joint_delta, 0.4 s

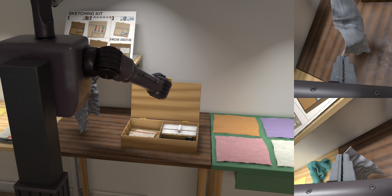R joints 50 36 -65 128 -33 -74 133, 504 11 330, 85 26 -46, -3 -84 -54, 2. L joints 15 57 -18 128 -66 -24 39, 459 148 239, 48 -45 -75, -88 -22 -43, 2. Torso joints 819. Base. Camera -1003 -557 814, 92 16 -36, 17 -99 -1

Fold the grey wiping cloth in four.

R391441601477512425526499 L613476427495436404533498 T499 B500500500
